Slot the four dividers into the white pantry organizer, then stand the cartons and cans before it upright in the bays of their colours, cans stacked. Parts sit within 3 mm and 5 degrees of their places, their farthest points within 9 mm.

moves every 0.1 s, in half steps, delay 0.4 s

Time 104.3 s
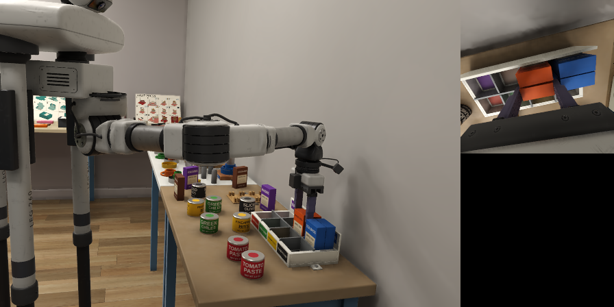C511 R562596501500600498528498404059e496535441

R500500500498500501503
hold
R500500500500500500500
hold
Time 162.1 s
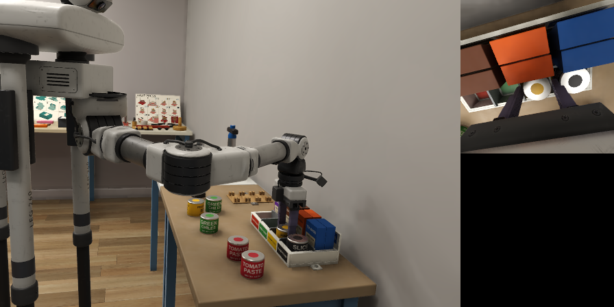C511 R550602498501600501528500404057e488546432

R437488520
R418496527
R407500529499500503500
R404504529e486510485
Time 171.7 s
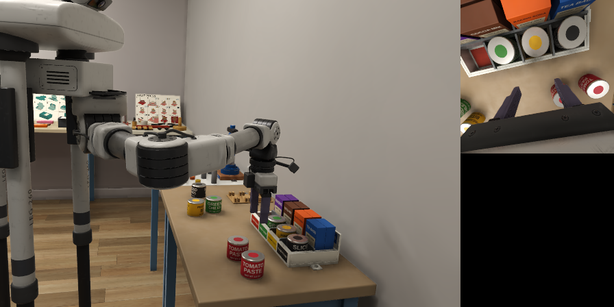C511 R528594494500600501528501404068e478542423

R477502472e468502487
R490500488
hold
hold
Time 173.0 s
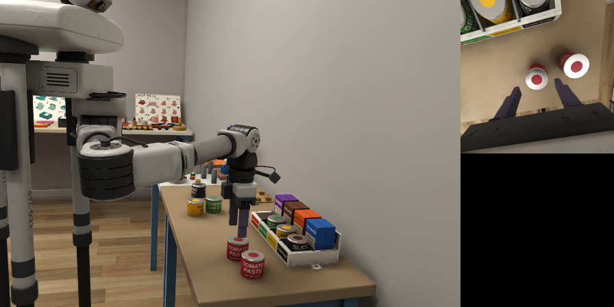C511 R516597478499600500528500404068e457545411

R500512500
hold
hold
hold
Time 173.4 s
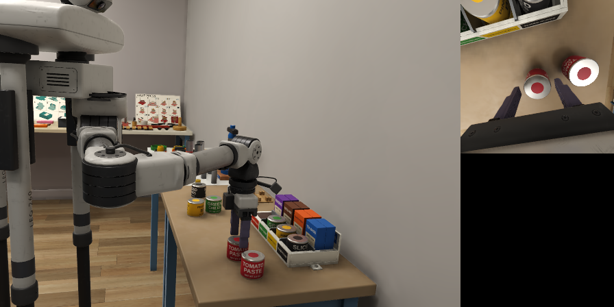C511 R517604478499600500528500404068e457548411

R500500500
hold
hold
R500490500
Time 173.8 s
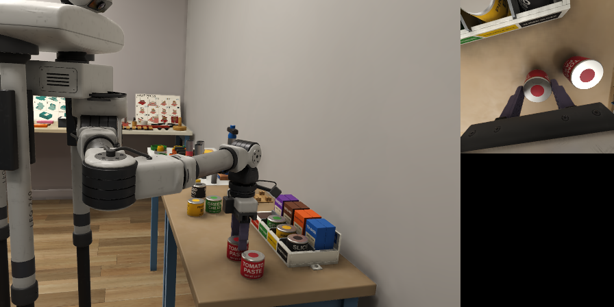C511 R517606478500600500528500404053e457549411

R499478503
R503462512
R509452525
R518454550
R525462575
R529470589
R531478592e583488554
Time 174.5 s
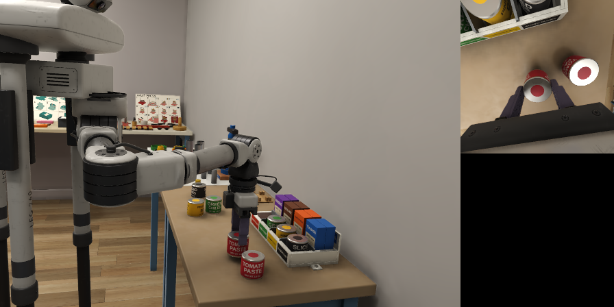C511 R517601479500600500528500404053e458546412

R531482592e579492559
R533484591e577492567
R531484592
R530486590
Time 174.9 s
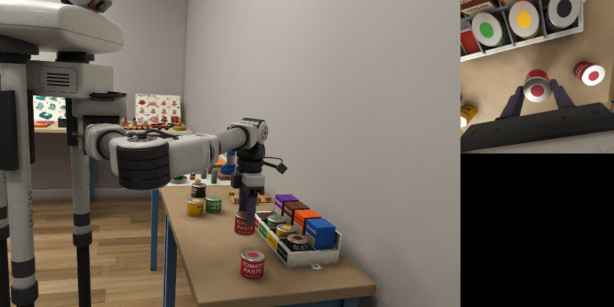C511 R522593493499600500528500404053e473541419

R528488584
R525490572
R517494551
R511496531
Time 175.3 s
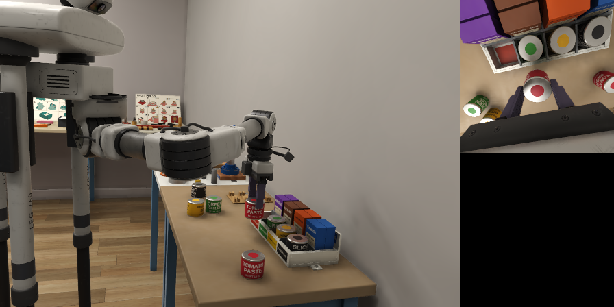C511 R529589513499600500528500404053e489539433

R504496514
hold
R500500500
hold
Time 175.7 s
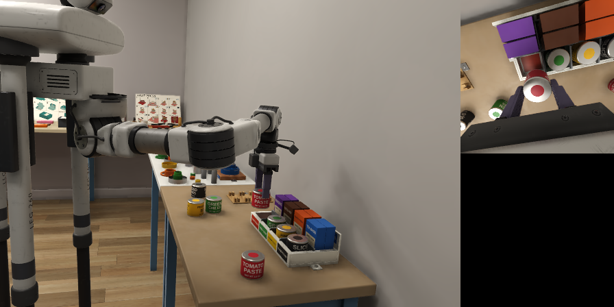C511 R535587528499600500528500404053e499537446

hold
hold
R507504503499500503500
R515510505499500506500
R522518507498500508500
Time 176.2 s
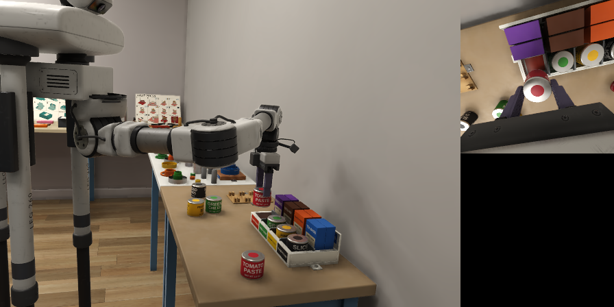C511 R535587530500600500528500404053e500536448

R524524508497502509500
R518528505497500507500
R509530503499500503500
R507524503
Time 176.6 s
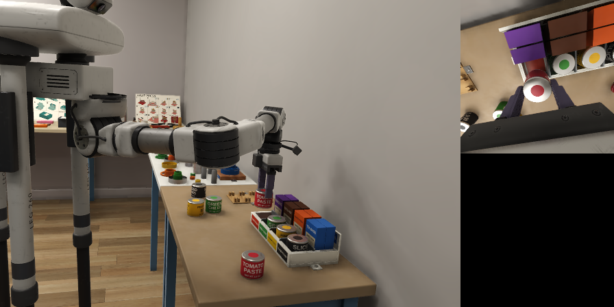C511 R537589531497600499528500404053e501537449

R508520502
R507516503
R504514502
R500518500501500494500
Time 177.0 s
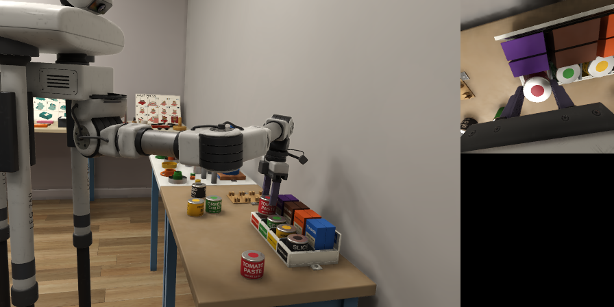C511 R541595532492600498528500404053e504540453

R496524498502500489500
R496526498505500490500
R497522499503500493500
R499516498
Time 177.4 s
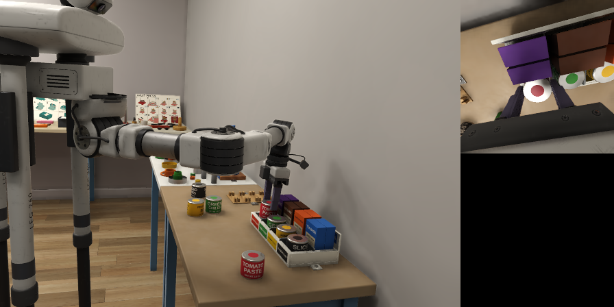C511 R542598532493600498528500404053e504542454

R498510501
hold
hold
R500500500
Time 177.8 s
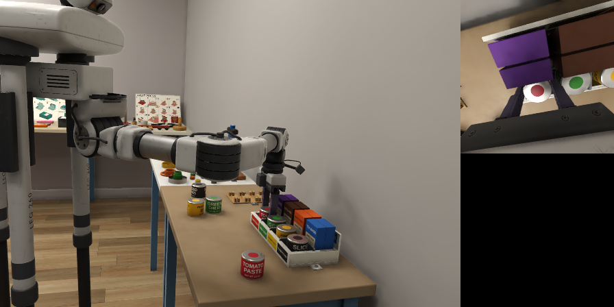C511 R541604532499600500528500404053e503544451

hold
hold
hold
R500500500500500500510
R500500500500500500504
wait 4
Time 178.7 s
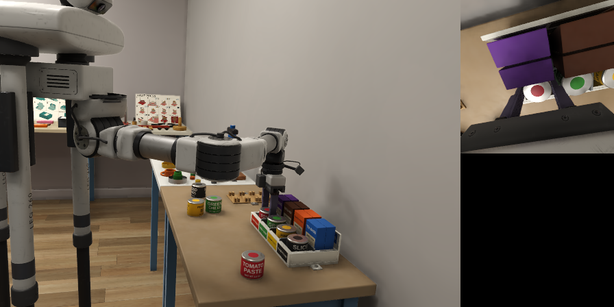C511 R541604532499600500528500404053e503544451

hold
R500498500
R500486500
R500474500
R498464501
R495460503500500500511
R480466520
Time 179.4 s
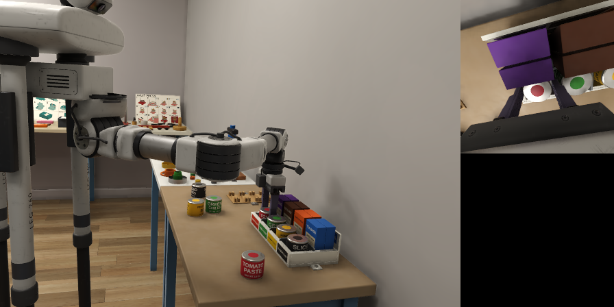C511 R541604532499600500528500404057e503544451

R463476538
R444488558
R432496571
R428500576
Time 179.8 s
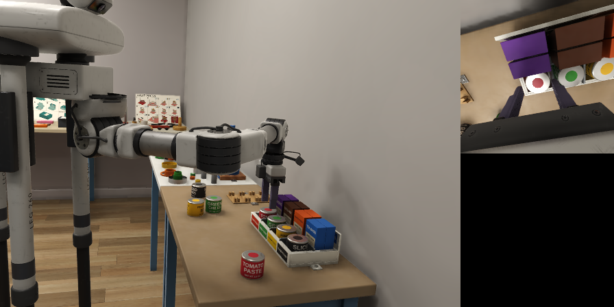C511 R540596533499600500528500404057e503541451

R428502576
R425504575
R425504575
R426504577
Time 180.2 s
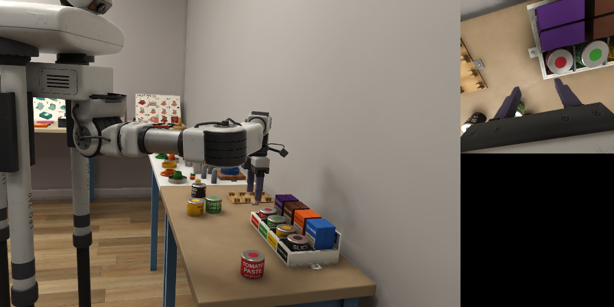C511 R528593546499600500528500404068e506538458

R426504577e517506575
R426504577e514506584
R426504577e510502589
R426504577e506500589
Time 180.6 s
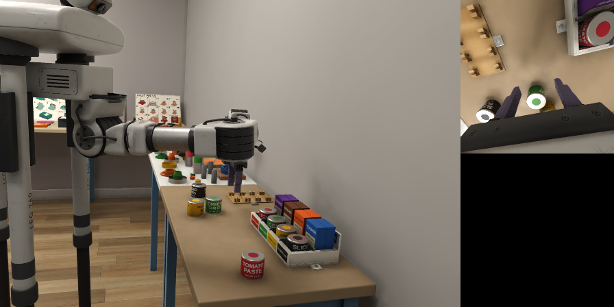C511 R512594562500600500528500404068e510537471

R426504574
R432504571
R439502564502500499500
R456502546
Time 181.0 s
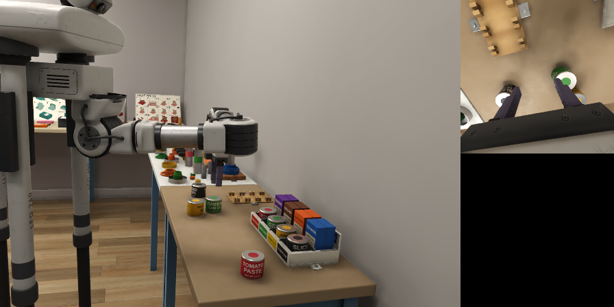C511 R494595581499600500528500404068e514538494

R473500527
R489500512
hold
hold
